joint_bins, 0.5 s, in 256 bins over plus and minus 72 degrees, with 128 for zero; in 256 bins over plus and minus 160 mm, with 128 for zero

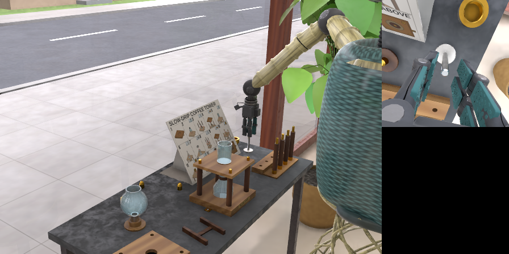R joints 122 53 13 91 -63 -43 17, 696 -587 109, -1 0 -100, -7 -100 0, 32. Torso joints 715. Base. Camera -118 1305 919, 49 -79 -36, -85 -53 1

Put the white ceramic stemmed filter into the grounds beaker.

125 127 128 127 128 130 128 74 128 128 128 128
